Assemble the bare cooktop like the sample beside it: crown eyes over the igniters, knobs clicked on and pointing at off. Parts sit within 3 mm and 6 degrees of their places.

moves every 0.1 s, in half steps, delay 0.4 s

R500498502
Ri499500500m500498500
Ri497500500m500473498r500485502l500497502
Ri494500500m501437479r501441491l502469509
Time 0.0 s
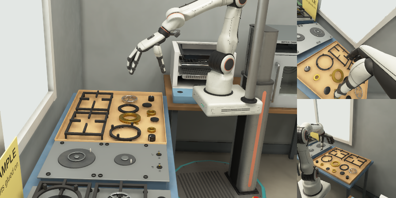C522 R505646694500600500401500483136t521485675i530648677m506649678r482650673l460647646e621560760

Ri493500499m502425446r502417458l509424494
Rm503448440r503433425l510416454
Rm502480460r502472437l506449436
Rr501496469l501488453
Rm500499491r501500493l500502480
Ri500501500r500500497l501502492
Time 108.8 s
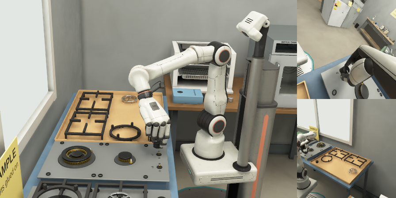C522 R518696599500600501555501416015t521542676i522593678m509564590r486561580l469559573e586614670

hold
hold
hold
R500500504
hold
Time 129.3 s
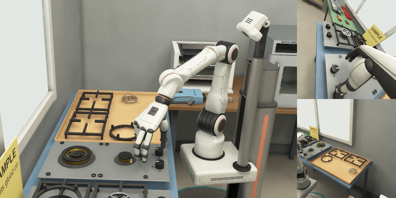C522 R508694581501600500434501425113t522500677i533635678m509634678r486557593l469556585e599616681

R438498592504532500500t500495499i500501499m500502500r500500501
R440498592504534500500
R442498592504534500500
R442498594504534500500
R446500594504534500500
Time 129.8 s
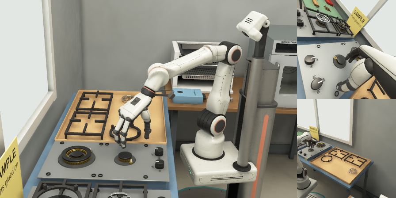C522 R491693602502600500417502445103t521506677i533631679m509629678r486557593l470556584e601616679

R447500598504534500500
R448498598504534500500
R448498598504534500500
R450500596504534500500
R450500598504534500500
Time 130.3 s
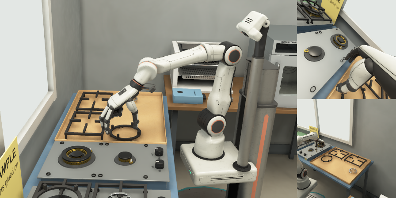C522 R476693628505600499404504474108t521502677i533631678m509631678r486557593l470556584e600615675

R453500599502536500500
R453500601502536500500
R455500599504536500500
R455500601504536498500
R457500601502536498500
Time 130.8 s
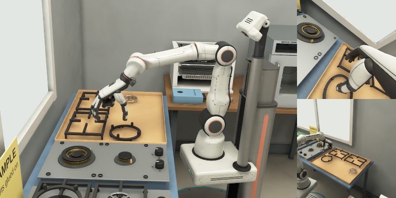C522 R462693654506600498400506506108t521502677i533631678m509631678r486557593l470556584e593615672

R459502601502536500500
R461502599502536500500
R461500603502536500500
R463500603502536500500
R465502603502538500500
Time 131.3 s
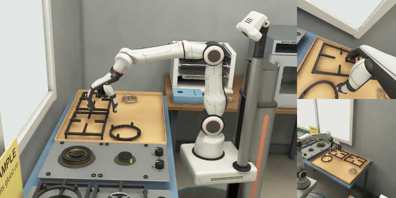C522 R449693682508600496409509540108t521502677i533631678m509631678r486557593l470556584e579615671

R467502600502536500500
R467502600502536498500
R469502602500536498500
R473502604500538500500
R475502602502538500500
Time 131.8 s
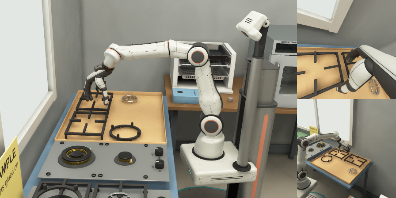C522 R439693709507599492428510568108t521502677i533631678m509631678r486557593l470556584e563618676

R479504602502536500500
R483506599500536500500
R489506599500536500500
R493508601500536500500
R502514594500534500500
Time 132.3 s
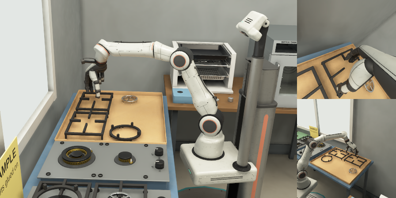C522 R429694740505599488459513590108t521502677i533631678m509631678r486557593l470556584e541630688

R514522585500532500500
R520528561500522500500
R518532529502510500500
R513522507
hold
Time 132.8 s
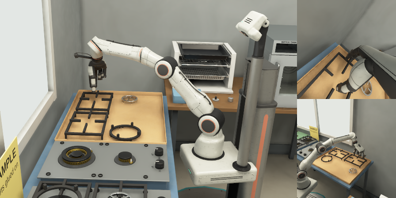C522 R427697765502599486489514598108t521502677i533631678m509631678r486557593l470556584e528644699

hold
R502498498500500500500
hold
R502506500
R502516500
